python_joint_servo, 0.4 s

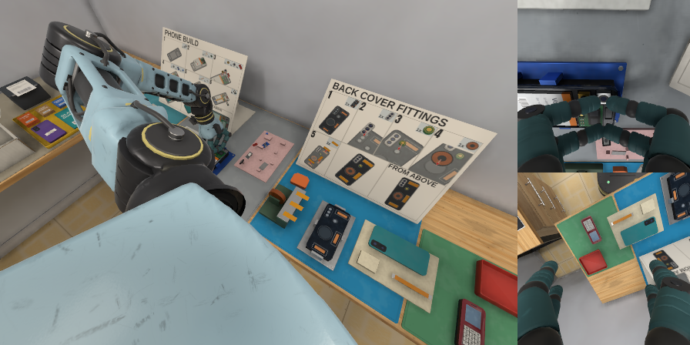R joints 106 31 -91 74 -79 101 134, 545 -164 331, 0 0 -100, 0 100 0, 112, tips 19 -66 131, 19 66 131, -19 66 131, -19 -66 131. L joints 60 106 -104 88 -60 48 -12, 241 584 24, 9 -20 -98, 91 41 0, 5, tips 19 10 109, 19 -11 109, -19 -6 108, -19 6 108. Torso joints 736. Base. Head 58 55. Camera 91 63 623, 30 48 -82, 85 -53 0
right.servo_j([1.847, 0.538, -1.584, 1.292, -1.376, 1.759, 2.341])
right.gripper.move(0.112)
right.move_thumb(0.019, -0.066, 0.131)
right.move_index(0.019, 0.066, 0.131)
right.move_middle(-0.019, 0.066, 0.131)
right.move_ring(-0.019, -0.066, 0.131)
left.servo_j([1.041, 1.852, -1.821, 1.532, -1.046, 0.846, -0.203])
left.gripper.move(0.005)
left.move_thumb(0.019, 0.010, 0.109)
left.move_index(0.019, -0.011, 0.109)
left.move_middle(-0.019, -0.006, 0.108)
left.move_ring(-0.019, 0.006, 0.108)
torso.move(0.736)
base.move(0.000, 0.000, 0.000)
head.move(1.012, 0.961)

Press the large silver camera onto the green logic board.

right.servo_j([1.847, 0.541, -1.584, 1.296, -1.376, 1.759, 2.342])
left.servo_j([1.044, 1.855, -1.821, 1.531, -1.036, 0.852, -0.213])
left.gripper.move(0.003)
left.move_middle(-0.019, -0.007, 0.108)
left.move_ring(-0.019, 0.007, 0.108)
